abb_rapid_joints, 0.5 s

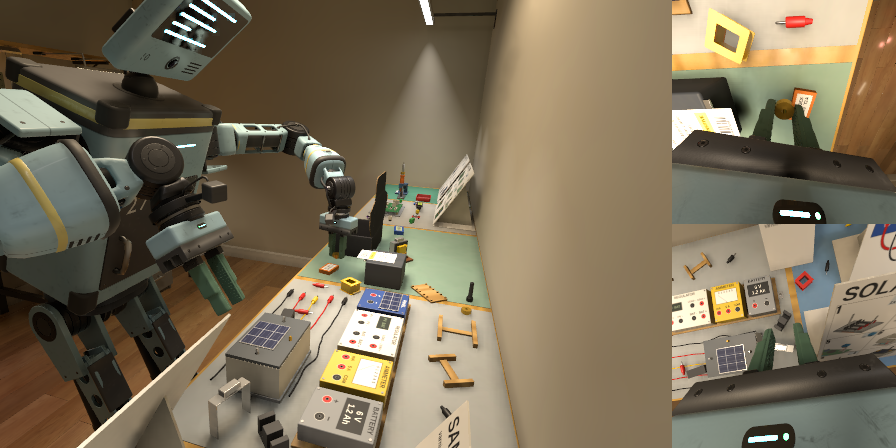R joints 82 66 -56 136 -123 91 62, 452 -291 243, 56 -4 -83, 0 -100 5, 27. L joints 115 64 -118 108 -95 68 -62, 435 364 77, 0 0 -100, -96 28 0, 25. Torso joints 463. Base. Camera 718 -717 505, -25 93 -29, 96 27 5
T_ROB_R: MoveAbsJ [81.7,65.9,-55.7,136.3,-123.4,91.4,61.6], vmax, fine, tool0;
T_ROB_R: g_MoveTo 26.9;
T_ROB_L: MoveAbsJ [115.4,64.2,-118.4,108.4,-95.0,67.5,-61.9], vmax, fine, tool0;
T_ROB_L: g_MoveTo 24.6;
Set_torso [462.9];
Set_base [0.0,0.0,0.0];

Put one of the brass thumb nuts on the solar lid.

T_ROB_R: MoveAbsJ [81.6,66.0,-55.7,136.3,-123.3,91.2,61.5], vmax, fine, tool0;
T_ROB_L: MoveAbsJ [114.9,49.2,-115.0,113.1,-95.0,69.6,-25.3], vmax, fine, tool0;
T_ROB_L: g_MoveTo 0.0;
